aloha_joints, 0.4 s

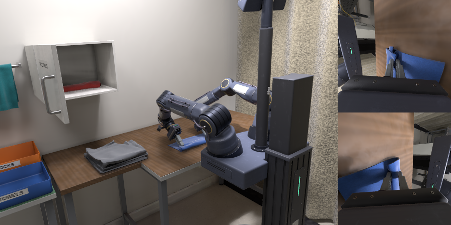R joints 4 83 17 49 -26 104 -68, 462 -120 30, -77 -2 -64, -64 -1 77, 19. L joints 2 84 17 47 -23 103 -65, 462 102 27, -77 -1 -64, 64 1 -77, 6. Torso joints 538. Base. Camera -726 942 665, 81 -52 -28, -55 -83 -6
[0.043, 1.468, 0.301, 0.828, -0.407, 1.806, -1.139, 0.06, 0.061, 1.444, 0.299, 0.855, -0.446, 1.813, -1.180, 0.18, 0.538, 0.000, 0.000, 0.000]

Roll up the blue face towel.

[0.043, 1.467, 0.301, 0.831, -0.408, 1.804, -1.139, 0.06, 0.053, 1.373, 0.304, 0.915, -0.469, 1.716, -1.172, 0.18, 0.538, 0.000, 0.000, 0.000]
